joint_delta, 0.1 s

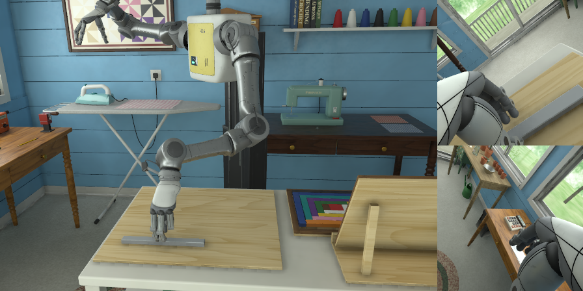R joints 51 86 -12 118 -97 94 -137, 495 -330 548, 0 0 -100, 100 0 0, 104, tips 9 -10 133, 25 112 135, 7 113 135, -11 113 131. L joints 12 33 -7 80 2 -69 62, 596 564 45, 0 0 -100, -62 -79 0, 27, tips 15 -29 134, 26 -72 136, 7 -72 136, -11 -43 71. Torso joints 868. Base. Camera 947 1423 604, -51 -80 -31, -84 54 -2

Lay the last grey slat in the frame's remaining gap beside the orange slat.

L500496498492496509502502t500501500i500499500m500498500r500500500 B500500500
